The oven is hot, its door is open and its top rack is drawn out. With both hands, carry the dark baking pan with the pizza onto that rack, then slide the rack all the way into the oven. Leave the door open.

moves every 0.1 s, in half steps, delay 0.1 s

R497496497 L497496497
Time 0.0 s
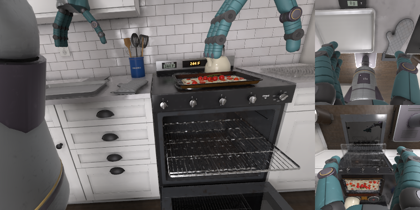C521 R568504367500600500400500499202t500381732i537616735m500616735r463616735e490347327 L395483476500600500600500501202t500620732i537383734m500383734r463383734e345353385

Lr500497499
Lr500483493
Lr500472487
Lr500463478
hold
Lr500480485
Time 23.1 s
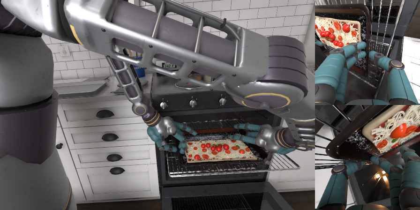C521 R629638431503564577417459538013t500482730i537624732m500523733r463625732e547514320 L518635429549585519413550500009t500520730i537483734m500482734r463375732e437460383

R500490497t500486501i500526484m500505501r500526485 L493492498t500513501i500490500m500492500r500475485
Rt500489502i500521486m500501501r500521486 L496496498t500511502i500496501m500497501r500479486
Rt500491502i500517487m500498501r500515488 Lt500509502i500500501r500482486
Ri500512491r500510492 Lr500488490
Ri500508494r500506494 Lr500493494
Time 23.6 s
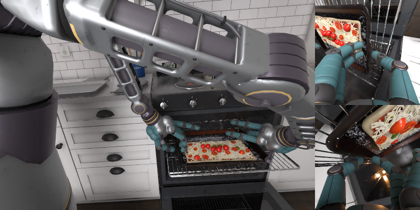C521 R630637431504564576417459538028t500471731i537658712m500527734r463659711e548513320 L517634429549585519413550500028t500530731i537473735m500474735r463341711e437458383

Rr500503497 Lt500507503r500496497
Rt500494503i500501499
hold
Rr500504496
Rt500495503i500501499r500504496
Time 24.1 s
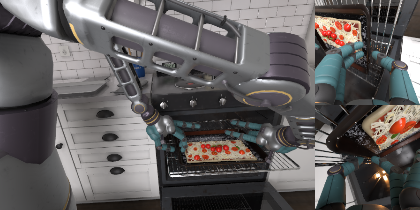C521 R630636431504564576417459538027t500471731i537663707m500526734r463657713e548513320 L518633429549585519413550500028t500530731i537474735m500474735r463336706e437458383

Rr500504496 Lt500506503
Rr500504496
Rr500504497
hold
R497486494 L496496496t500506502
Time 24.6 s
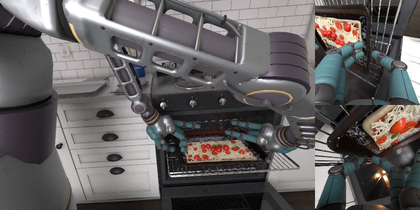C521 R630636431504564576417460538026t500471732i537664707m500526734r463655715e548513320 L517633429549585519413550500028t500530732i537474735m500474735r463336707e437458383

R496466490r500506494 L495484491
R489442470t500496501r500506494 L494466481
R472428447t500503499r500506494 L493448474t500499500
R459440427496494493500t500505498r500507494e503440398 L489438470t500495499
R446468422492486483500e489468395 L479444465t500494498
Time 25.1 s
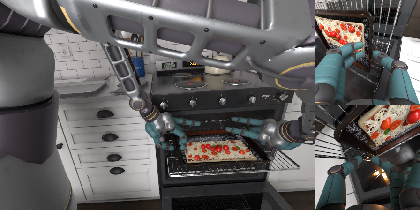C521 R627626423506565576417461540030t500467734i537664707m500526734r463657713e551501307 L517626426549585519413550500032t500534734i537474735m500474735r463336707e438451380

R444490422491480475500e478492397 L470454463
R445494423489478472500r500503497e473496404 L465460461t500497499
R445494423489478472500e472492412 L463464458
R446492425489478472500e472486420 L461464460t500500499i500499500m500499500
R445494423487478474500r500504496e473484428 L461464460t500506500i500494500m500493500
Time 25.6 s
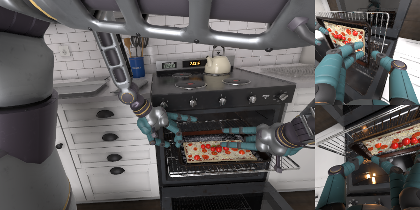C521 R613624403511571569405488528027t500471732i537664707m500526734r463661710e546491279 L508615416549585519414550500027t500529732i537474735m500474735r463336707e439437370

R446492425486478475500e474474435 L460464458t500512500i500488500m500488500
R445496423484478476500e477470448 L460464458t500517500i500484500m500484500
R445498423484478476500e478466455 L460464458t500516500i500485500m500485500
R447508429484476476500e482472465 L463462461
R446528433483476478500e490478480 L460468458
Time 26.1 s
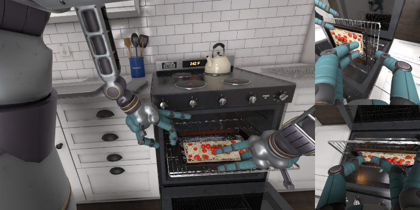C521 R600623383518576562402515509027t500471732i537664707m500526734r463660710e539479263 L498605405549585519414550500062t500546732i537456735m500456735r463336707e439426361

R456552451483476478500 L460466458t500502500
R468568473483478478500 L461464460
R479580495487484485500r500505495e547506595 L464466463
R487580506491492492500e543518596 L465470464
R492560518493496498500e536516591 L471476470
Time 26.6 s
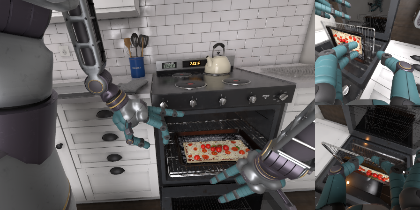C521 R591641374522579557407534488027t500471732i537664707m500526734r463661710e544474270 L489597395549585520414550500068t500549732i537454735m500453735r463336707e437416352

R497526530e533494591 L480478478
R500506530r500506495e528482582 L488490487
R499500523e520482565
R500496518r500504496e514488549
R499496523r500500499e511498539
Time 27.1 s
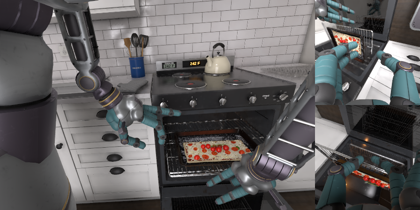C521 R590647380522580556407535487027t500471732i537664707m500526734r463665706e550475288 L485594392549585519413550500068t500549732i537454735m500453735r463336707e436412348

R498494534r500499501e510502542
R497494551
R496494568
R497494581
R496494592
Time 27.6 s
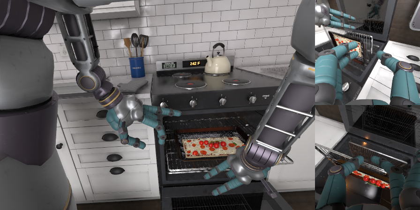C521 R590647392522581555407534487026t500472732i537664707m500526734r463664706e553473301 L485594392549585519413550500068t500549732i537454735m500453735r463336707e435412348

R496496603500500500500e506508594
R496494613e503512594
R496494616 L499496499
R495494612
R495496606
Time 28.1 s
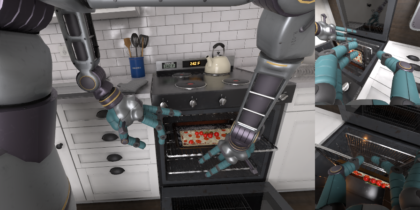C521 R590647419521581555407533487025t500472732i537664707m500526734r463664707e555474325 L485594392549585519413550500068t500549732i537454735m500453735r463336707e436412348

R498494593
R495494582
R496494565t500499500
R497494548e492516539
R497494535e495514521
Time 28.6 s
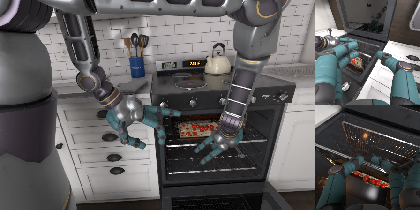C521 R590647440521581555407534487026t500472732i537664707m500526734r463664707e552475346 L485594392549585519413550500068t500549732i537454735m500453735r463336707e436412348

R497494527e496516517
R497494521
R498496515
R498496513
R498494515
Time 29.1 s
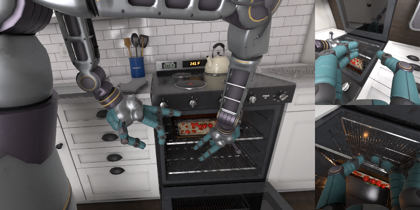C521 R590647446522581554407534487025t500472731i537664707m500526734r463664707e551476351 L485594392549585519413550500068t500549732i537454735m500453735r463336707e435412348

Rt500498501
hold
Rt500496502
hold
hold
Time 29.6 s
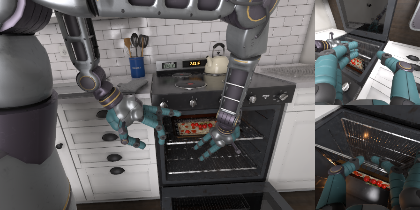C521 R590647446522581554407534488024t500473731i537664707m500526734r463664707e550476353 L485594391549585519413550500068t500549732i537454735m500453735r463336707e436412348

Rt500495502
hold
L499496501
Rt500495502
Rt500494502
hold
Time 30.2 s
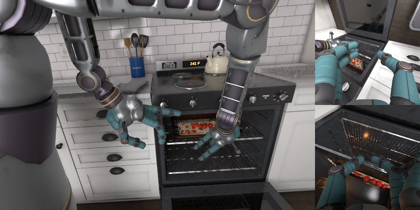C521 R590647446522581554407534488025t500473731i537664707m500526734r463664707e550476353 L485594392549585519413550500068t500549732i537454735m500453735r463336707e435412348

R496492514
R495492510t500489502m500504500
R497492497t500484502m500508500
R498490477t500483502
R500486449t500486501
R499486423t500496500
R499478412t500505499
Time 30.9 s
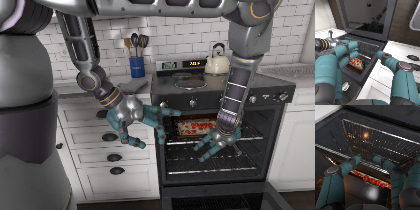C521 R590646442522581554407534487048t500457733i537664707m500533734r463664707e551474349 L485594392549585519413550500068t500549732i537454735m500453735r463336707e435412348

R498470408t500507499e515484403
R498458411t500506499
R496452415
R497444422
R497442425
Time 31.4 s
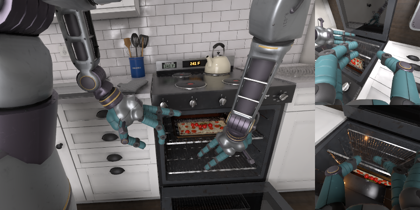C521 R590638419523581555407535487043t500462732i537664707m500534734r463664707e554464331 L485594392549585519413550500068t500549732i537454735m500453735r463336707e435412348

R497442430t500501500e497468406
R498450438
R497462452
R496476469
R498488486
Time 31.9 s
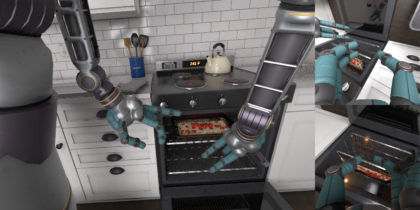C521 R590625402522581554407534487042t500463732i537664707m500534734r463664707e553452314 L485594392549585519413550500068t500549732i537454735m500453735r463336707e435412348

R497494497
hold
hold
hold
hold
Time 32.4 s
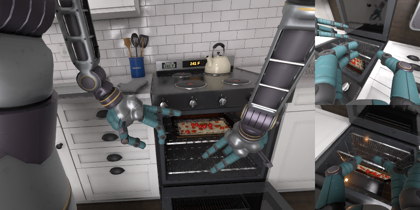C521 R590624401522581555407534487042t500463732i537664707m500534734r463664707e552451310 L485594392549585519413550500068t500549732i537454735m500453735r463336707e435412348

R499496499
hold
hold
hold
hold
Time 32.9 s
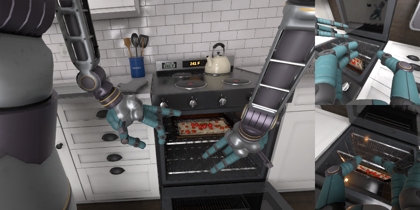C521 R590624401522581555407534487042t500463732i537664707m500534734r463664707e552451310 L485594392549585519413550500068t500549732i537454735m500453735r463336707e435412348

hold
hold
hold
hold
hold
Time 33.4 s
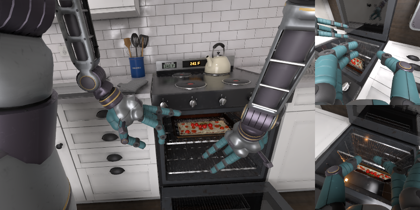C521 R590624401522581555407534487042t500463732i537664707m500534734r463664707e552451310 L485594392549585519413550500068t500549732i537454735m500453735r463336707e435412348

done
